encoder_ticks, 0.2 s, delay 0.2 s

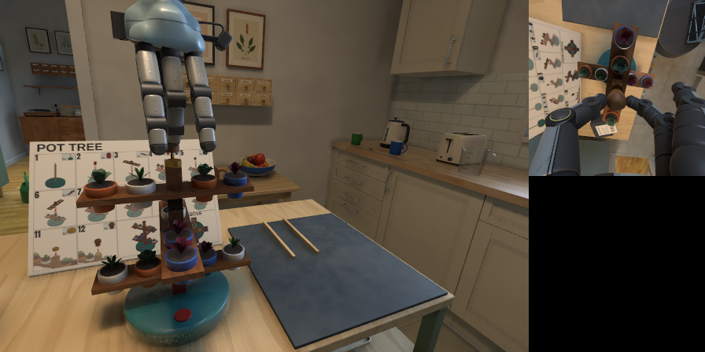R joints 3 34 34 89 -20 65 -135, 707 253 339, -1 0 -100, -99 15 1, 29, tips 0 -27 175, 30 99 175, 0 24 178, -30 99 175. Torso joints 615. Camera 285 389 399, 75 -59 -29, -60 -80 5
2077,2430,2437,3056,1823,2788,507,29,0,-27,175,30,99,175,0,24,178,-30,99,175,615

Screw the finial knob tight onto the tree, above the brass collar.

2076,2436,2436,3060,1822,2784,508,14,0,-19,173,30,99,175,0,11,173,-30,99,175,615
